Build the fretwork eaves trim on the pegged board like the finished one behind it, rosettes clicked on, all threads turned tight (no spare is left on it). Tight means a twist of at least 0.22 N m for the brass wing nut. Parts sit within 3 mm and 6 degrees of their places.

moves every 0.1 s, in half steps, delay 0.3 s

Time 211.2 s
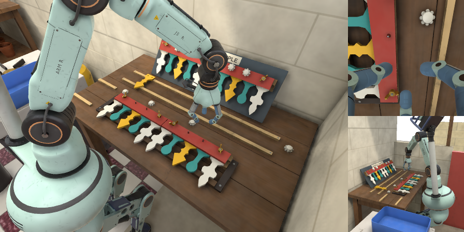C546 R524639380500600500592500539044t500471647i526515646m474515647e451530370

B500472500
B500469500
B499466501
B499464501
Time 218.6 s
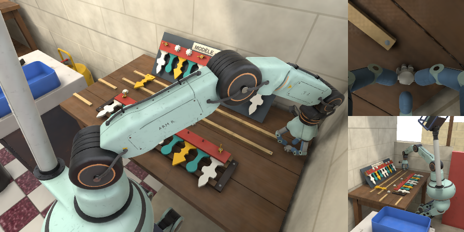C546 R608666365500600500589500455026t500479633i518511633m482511633e529572346

R500500500
Rt500505500i496497500m504497500
hold
Rt500505500i496498500m505497500
Rt500504500i495498500m505498500
Rt500500499i498500499m501500499
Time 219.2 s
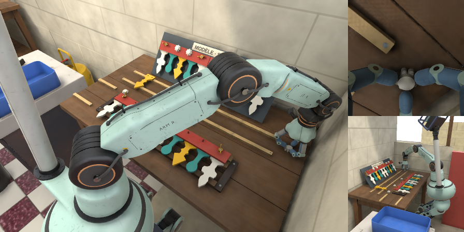C546 R607668365500600500589500455022t500482633i517509633m483509633e530573346

Rt500501498i496498497m504498497
Rt500504496i493496494m507496494
Rt500503498i495497496m506497496
R500498500
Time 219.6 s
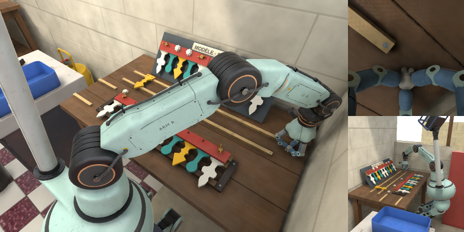C546 R607668365500600500589500455017t500484633i515508634m485508634e530573346

R500484500
R497466500
R486442500500498500500
R468426500
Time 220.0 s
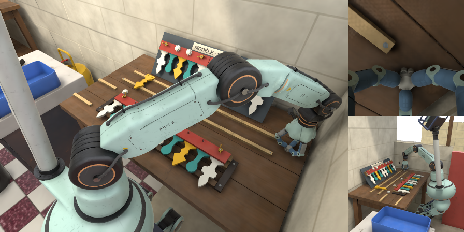C546 R607668365500600500589500455018t500483632i515508633m485508633e530573346

R443430501
R418450501500498500500
R404472500499496502500
R400490500t500504497i494497496
